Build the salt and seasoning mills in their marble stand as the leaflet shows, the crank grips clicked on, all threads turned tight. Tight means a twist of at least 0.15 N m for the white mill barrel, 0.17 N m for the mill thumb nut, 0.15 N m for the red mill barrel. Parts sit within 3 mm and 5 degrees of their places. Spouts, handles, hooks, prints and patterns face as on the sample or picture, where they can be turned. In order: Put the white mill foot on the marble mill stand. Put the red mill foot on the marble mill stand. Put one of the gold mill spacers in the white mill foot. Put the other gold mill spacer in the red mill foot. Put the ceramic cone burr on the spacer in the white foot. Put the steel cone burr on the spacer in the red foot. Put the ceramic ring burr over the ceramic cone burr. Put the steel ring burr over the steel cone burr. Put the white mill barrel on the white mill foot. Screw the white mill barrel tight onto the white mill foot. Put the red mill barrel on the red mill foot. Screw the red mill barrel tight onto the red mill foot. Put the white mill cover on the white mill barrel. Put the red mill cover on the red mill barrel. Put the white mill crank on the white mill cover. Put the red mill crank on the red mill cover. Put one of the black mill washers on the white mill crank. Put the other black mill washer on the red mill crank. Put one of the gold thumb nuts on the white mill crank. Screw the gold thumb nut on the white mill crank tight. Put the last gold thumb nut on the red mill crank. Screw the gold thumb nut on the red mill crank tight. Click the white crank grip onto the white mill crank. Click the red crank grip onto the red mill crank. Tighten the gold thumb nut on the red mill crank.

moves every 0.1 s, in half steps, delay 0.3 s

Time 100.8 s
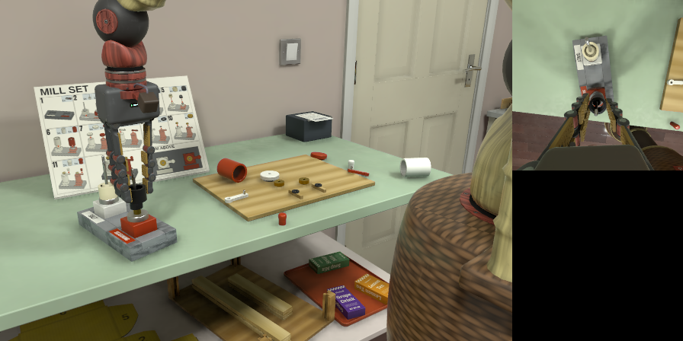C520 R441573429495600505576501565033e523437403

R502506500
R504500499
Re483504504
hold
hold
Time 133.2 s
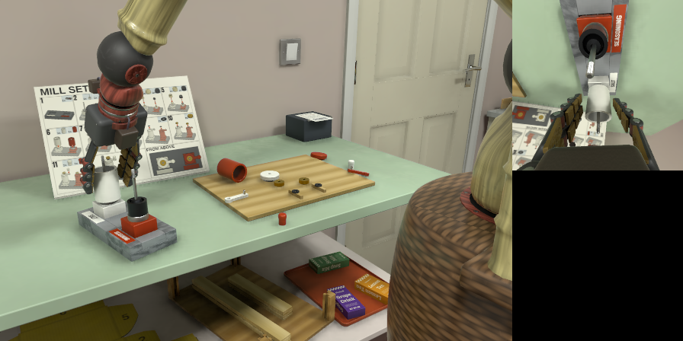C520 R422575448468588537430504429064e516438404

R500488500477488476500
R500488502474488478500
R500488502474488478500
R499488504476488478500
R500488502482490482500
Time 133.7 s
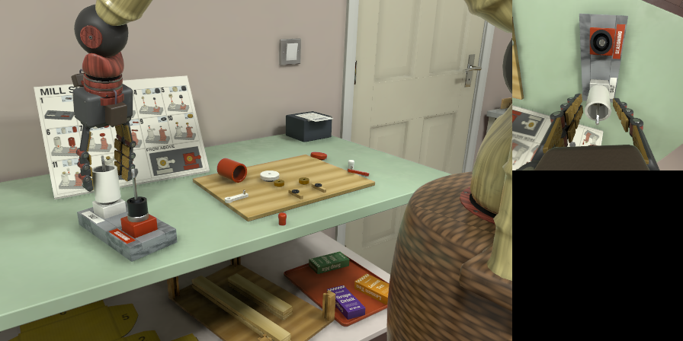C520 R421572448486598517438505422064e511442411

R502492500488494489500
R504494499
hold
hold
R505496497
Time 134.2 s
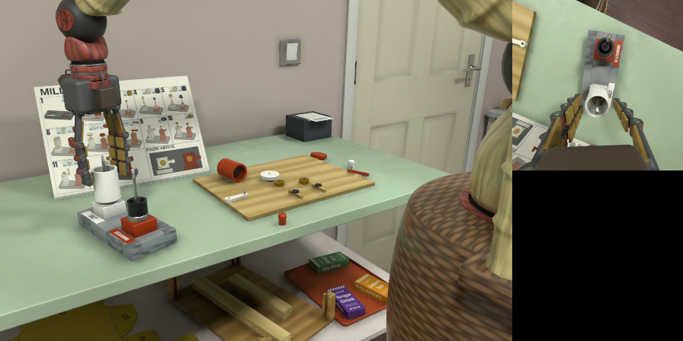C520 R421571449500600500445500417064e507449416

R507496497
hold
hold
hold
R504496499500500500481
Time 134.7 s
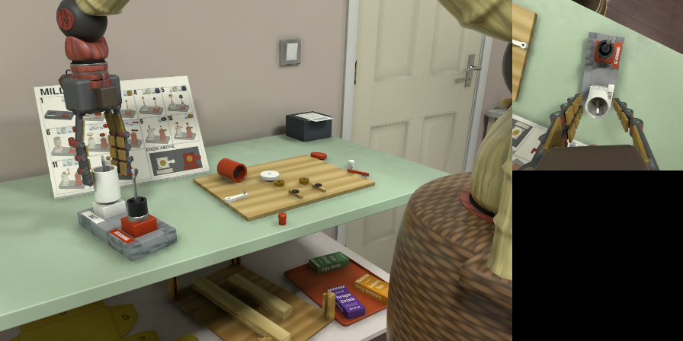C520 R421571449500600500445500417064e507448416

hold
hold
hold
hold
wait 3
R502496498500508500500
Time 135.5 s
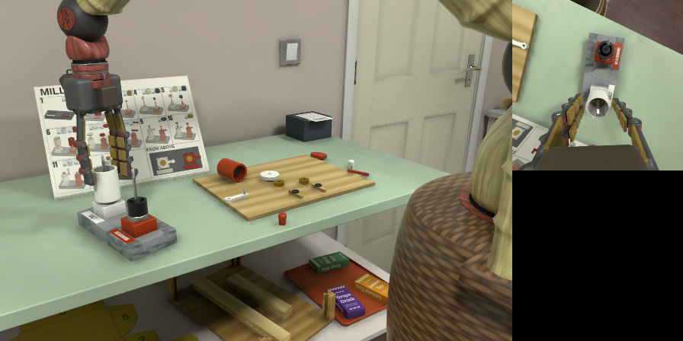C520 R421571449500600500445500417054e507448415

R502496498500546500500
R504496499500588500500
R504496501500614500500
R504496501500620500500
R504496499500620500500
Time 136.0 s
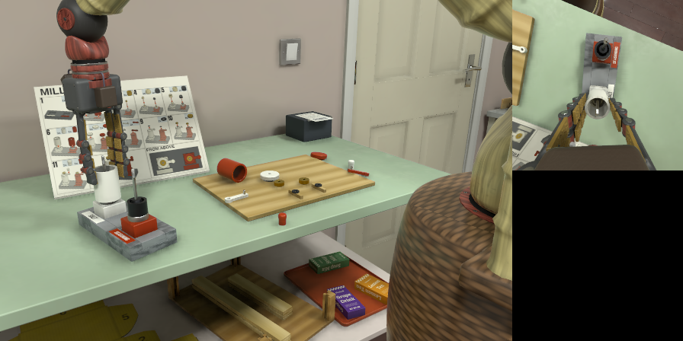C520 R421571448500600500422500437047e507448415

R504496499502618500500
R504496499500618500500
R504496499500618500500
R504496499500618498500
R504496499500618498500
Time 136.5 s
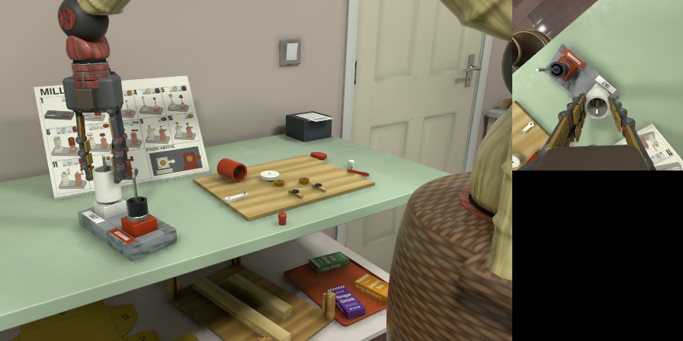C520 R421571449500600500403499526047e508448415

R505496497500620500500
R505496497500620500500
R505496497498618500500
R502496498498618500500
R502496498500620500500
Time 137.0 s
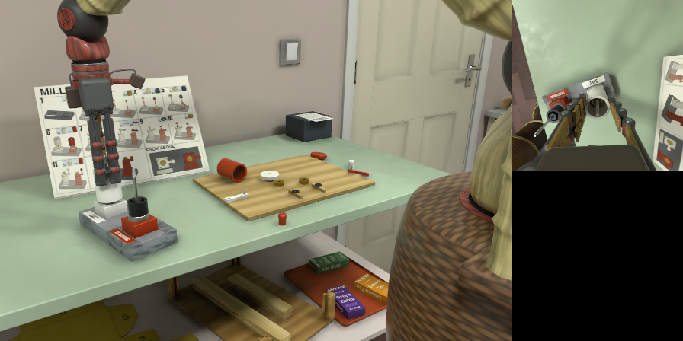C520 R421571449500600501474499597047e508448415

R502496498500620500500
R502496498500618500500
R502496498500618500500
R502496498500618500500
R502496498500618502500
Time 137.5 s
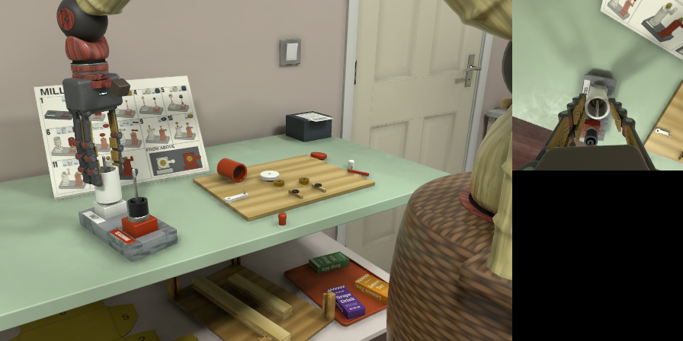C520 R421571448500600500570500571047e508448415

R504496501500620502500
R502496500500620500500
R502496500500618500500
R502496498500618500500
R504496499502618500500
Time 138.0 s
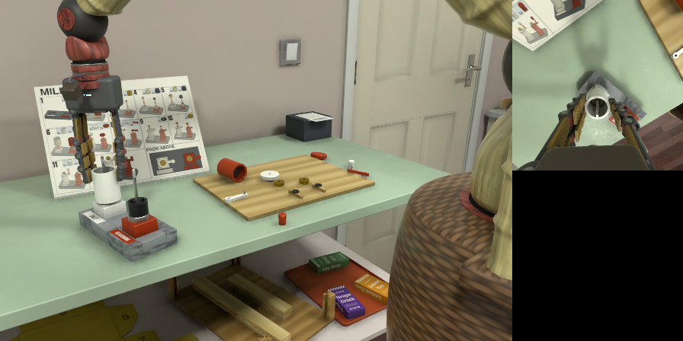C520 R421571448500600500594500465047e508449415

R504496499500618500500
R502496498500618500500
R502496500500612500500
R502496500500574500500
hold
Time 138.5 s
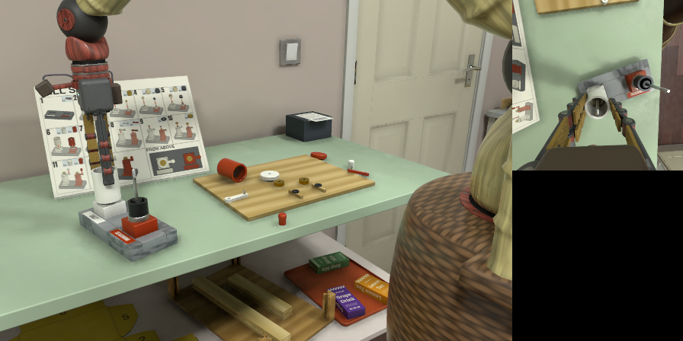C520 R421571448500600500517500401047e508449415

hold
hold
R502496498502500500511
hold
hold
hold
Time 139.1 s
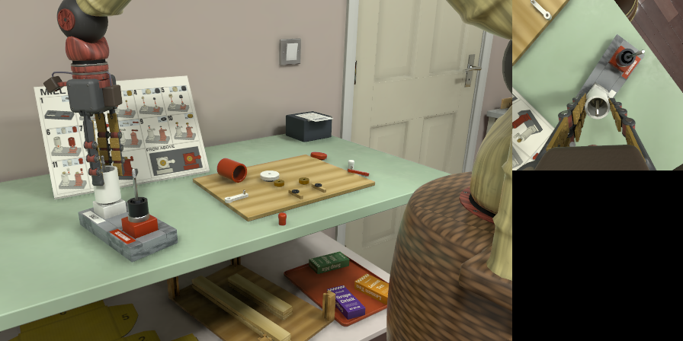C520 R421571449500600500485500401047e508449415

hold
hold
hold
hold
R504496499500474500500
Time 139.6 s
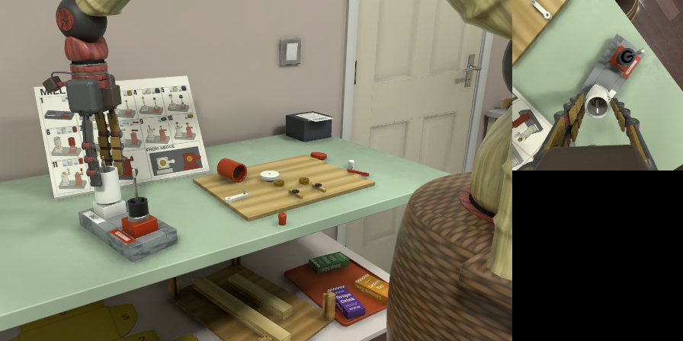C520 R421571448500600500484500401058e508449415

R504496499500430500500
R504496501500396500500
R504496501498384500500
R504496501498382500500
R502496498500382502500
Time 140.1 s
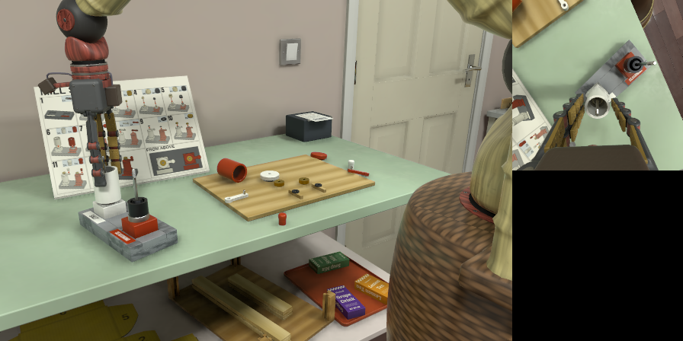C520 R421571448500600501525501403058e508449415

R502496498500382502500
R502494498500380500500
R504494499500380500500
R502496500500382500500
R502496500500382500500
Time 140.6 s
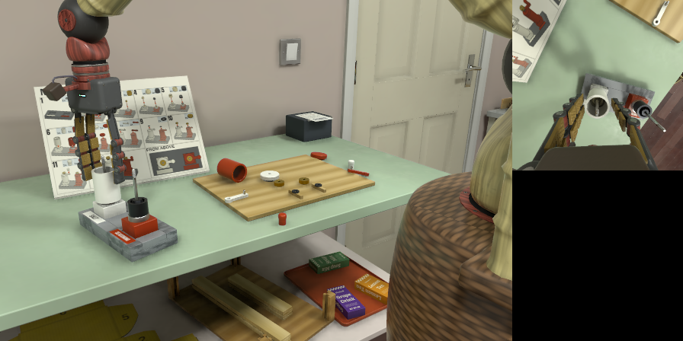C520 R421571448500600500596500473058e508449415

R502496500500382500500
R504496499500382500500
R504496499500382500500
R504496499500380500500
R502496498500380500500
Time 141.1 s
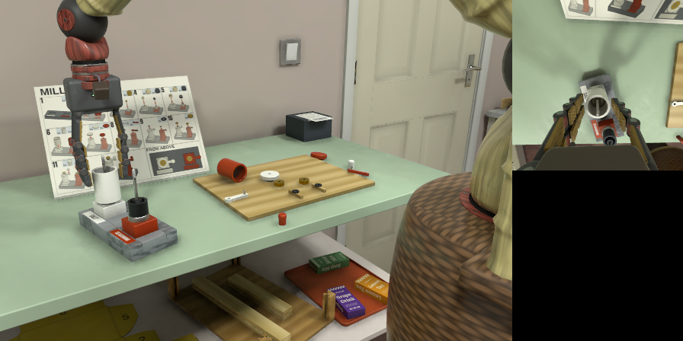C520 R421571449500600500572500570058e508449415

R502496498500382500500
R502496498500382500500
R504496501500382500500
R504496501500382500500
R504496501500382500500
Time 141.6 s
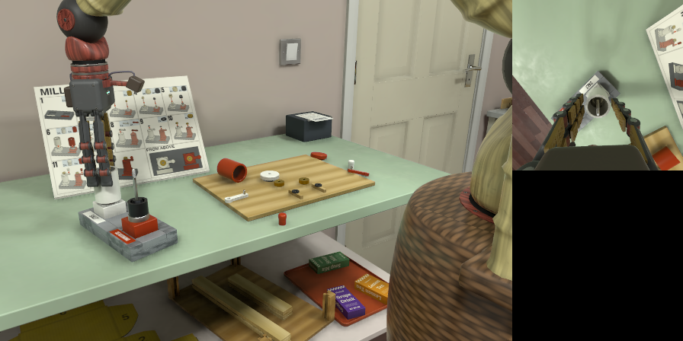C520 R421571448500600500475500597058e508449415

R502496498500382500500
R502496498500380500500
R502496498500380500500
R504496499500382500500
R504496499498382500500
